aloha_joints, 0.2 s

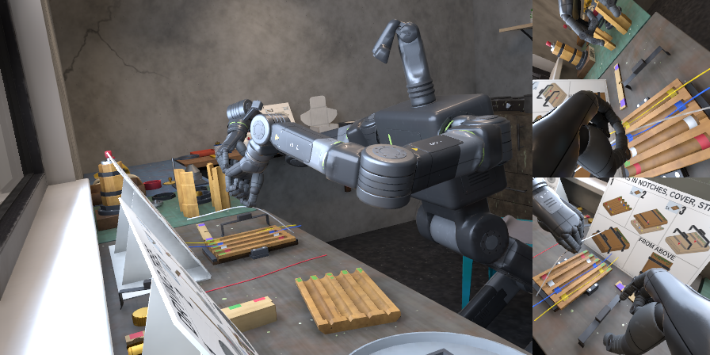R joints 75 59 -35 102 97 -82 21, 506 -244 152, -18 38 -91, 90 43 0, 35, tips 15 12 124, 15 81 125, 6 43 74, -10 40 66, -21 39 59. L joints 98 24 -72 93 82 -67 -14, 553 -27 108, 26 4 -97, -21 98 -2, 0, tips 17 -40 107, 19 -51 108, 7 -44 64, -10 -42 57, -22 -41 52. Torso joints 170. Base. Camera 793 1083 390, -26 -95 -18, -95 28 -12
[1.711, 0.410, -1.260, 1.625, 1.425, -1.165, -0.236, 0.00, 0.017, -0.040, 0.107, 0.019, -0.051, 0.108, 0.007, -0.044, 0.064, -0.010, -0.042, 0.057, -0.022, -0.041, 0.052, 1.312, 1.037, -0.619, 1.779, 1.685, -1.433, 0.360, 0.36, 0.015, 0.012, 0.124, 0.015, 0.081, 0.125, 0.006, 0.043, 0.074, -0.010, 0.040, 0.066, -0.021, 0.039, 0.059, 0.170, 0.000, 0.000, 0.000]

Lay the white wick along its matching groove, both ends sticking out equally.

[1.701, 0.393, -1.250, 1.562, 1.488, -1.187, -0.294, 0.00, 0.018, -0.045, 0.104, 0.020, -0.046, 0.106, 0.007, -0.044, 0.064, -0.010, -0.042, 0.057, -0.021, -0.041, 0.052, 1.312, 1.037, -0.619, 1.778, 1.685, -1.433, 0.360, 0.37, 0.015, 0.012, 0.125, 0.015, 0.081, 0.125, 0.006, 0.043, 0.075, -0.010, 0.040, 0.067, -0.021, 0.039, 0.060, 0.170, 0.000, 0.000, 0.000]
